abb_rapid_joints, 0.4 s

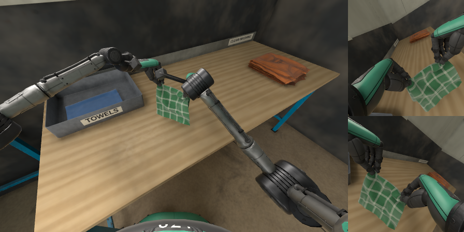R joints 36 14 -39 111 -6 -90 59, 546 -51 216, 30 12 -95, 92 -29 26, 0, tips 18 39 125, 22 52 126, 7 47 125, -13 47 121, -28 49 109. L joints 72 39 -69 82 89 -42 -6, 612 62 226, 7 -34 -94, -73 62 -28, 0, tips 17 -40 125, 20 -54 127, 4 -50 126, -13 -47 122, -27 -49 109. Torso joints 314. Base. Head 0 45. Camera 107 0 568, 67 0 -74, 0 -100 0
T_ROB_R: MoveAbsJ [36.0,13.9,-39.1,111.0,-6.0,-89.8,59.1], vmax, fine, tool0;
T_ROB_R: g_MoveTo 0.0;
T_ROB_R: Set_thumb [18.4,39.0,124.9];
T_ROB_R: Set_index [21.8,52.3,126.3];
T_ROB_R: Set_middle [7.3,46.8,124.7];
T_ROB_R: Set_ring [-12.5,47.0,121.5];
T_ROB_R: Set_little [-27.9,49.4,109.2];
T_ROB_L: MoveAbsJ [72.2,39.4,-68.7,81.7,89.4,-42.3,-6.4], vmax, fine, tool0;
T_ROB_L: g_MoveTo 0.0;
T_ROB_L: Set_thumb [17.4,-39.9,125.1];
T_ROB_L: Set_index [19.9,-54.4,126.7];
T_ROB_L: Set_middle [4.4,-49.5,125.6];
T_ROB_L: Set_ring [-12.8,-47.0,121.8];
T_ROB_L: Set_little [-27.2,-48.8,109.0];
Set_torso [313.9];
Set_base [0.0,0.0,0.0];
Set_head [0.1,44.8];

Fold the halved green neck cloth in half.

T_ROB_R: MoveAbsJ [36.7,16.5,-38.4,114.1,-4.7,-85.8,55.7], vmax, fine, tool0;
T_ROB_R: Set_thumb [20.5,77.4,103.0];
T_ROB_R: Set_index [18.4,26.1,113.2];
T_ROB_R: Set_middle [4.8,37.6,119.6];
T_ROB_R: Set_ring [-12.6,47.1,121.6];
T_ROB_R: Set_little [-27.8,49.4,109.2];
T_ROB_L: MoveAbsJ [72.1,44.3,-69.0,90.5,78.8,-36.4,8.1], vmax, fine, tool0;
T_ROB_L: Set_thumb [17.3,-60.0,117.6];
T_ROB_L: Set_index [19.5,-37.9,120.5];
T_ROB_L: Set_middle [4.7,-44.2,123.1];
T_ROB_L: Set_ring [-12.8,-47.2,121.9];
T_ROB_L: Set_little [-27.1,-48.8,109.0];
